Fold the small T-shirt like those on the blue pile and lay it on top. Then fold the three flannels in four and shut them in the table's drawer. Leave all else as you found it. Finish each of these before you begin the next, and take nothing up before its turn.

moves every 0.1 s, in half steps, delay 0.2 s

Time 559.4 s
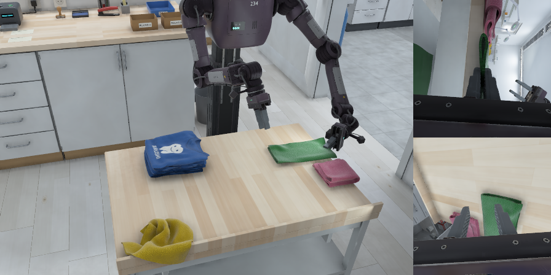C535 R558697550527586456476550583040e499688644 L624729564435506424492400499005e643668673

hold
hold
L495500503
hold
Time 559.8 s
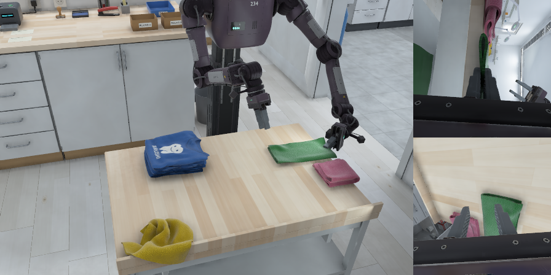C535 R558697550527586456476550583040e499688644 L624729564435506424492400498005e643667673

L495498503
hold
hold
hold
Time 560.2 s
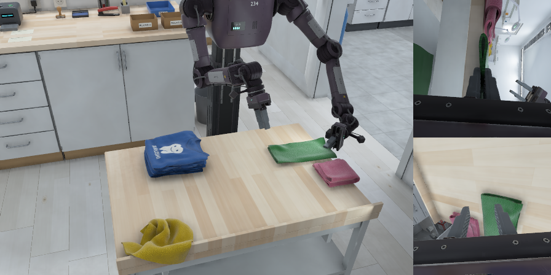C535 R558697550527586456475550583040e499688644 L624729564435507424492400498005e644667673

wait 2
R498498501 L501496502501502496500
R496496499 L505492504502502492500
R493496496498500499500 L512488508504500487500
R491494495 L521482508505500483500
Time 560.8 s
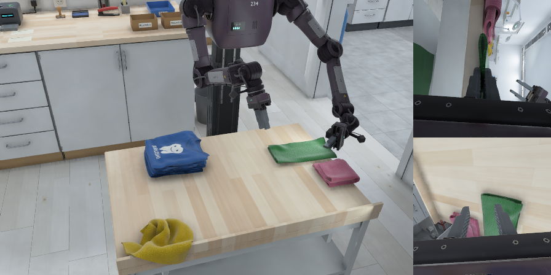C535 R557697550527586456476550583040e500688644 L624728564435509425489401497005e645665673

R489494495 L526476510506500481500
R490492493499502498500 L526474512506500479500
R488494490 L526476512506500479500
R488494490498500499500 L524476509506500479500
